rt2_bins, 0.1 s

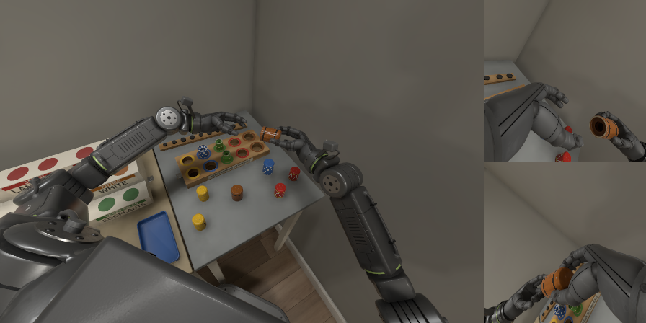R 525 88 253, 0 100 -4, 99 0 -16, 35, tips 12 13 104, 20 60 105, 5 61 105, -9 36 47, -18 36 43. L 530 204 241, -1 -98 -18, -97 -4 24, 59, tips 12 -3 105, 20 -75 106, 5 -75 105, -9 -34 55, -18 -32 50. Base. Head 22 51. Camera 124 30 618, 59 24 -77, 37 -93 0

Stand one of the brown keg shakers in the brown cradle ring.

0 128 129 128 128 128 128 193 128 128 128 128 128 128 128 128 128 128 128 128 128 128 128 128 121 129 122 127 128 67 128 128 128 128 128 128 128 128 128 128 128 128 128 128 128 128 128 128 128 128
